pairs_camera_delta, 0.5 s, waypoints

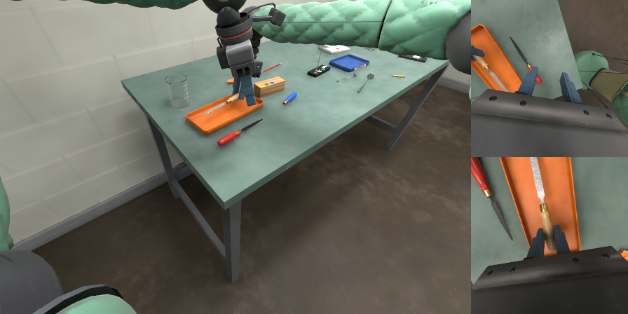R 11 -215 740, -19 81 56, -67 -52 53, 20. L 33 -147 500, 25 68 69, 4 71 -71, 45. Camera 1271, 0 -71 -70

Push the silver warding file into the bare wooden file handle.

R: position x=+1 y=+0 z=+0 rotation rx=-0.1 ry=+0.0 rz=+0.1 grip=-20 | L: position x=+2 y=+0 z=+0
